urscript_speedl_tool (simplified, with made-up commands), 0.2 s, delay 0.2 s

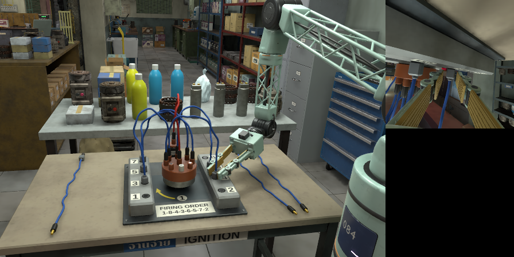R 110 567 1065, -64 27 -72, 74 0 -67, 37. Base. Camera 655, 1 35 94, 100 -3 0

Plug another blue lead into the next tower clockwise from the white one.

speedl(in_tool([-0.021, 0.064, -0.190, -0.10, 0.02, -0.03]), a=5)
rq_move(202)
set_base([0.000, 0.000, 0.00])
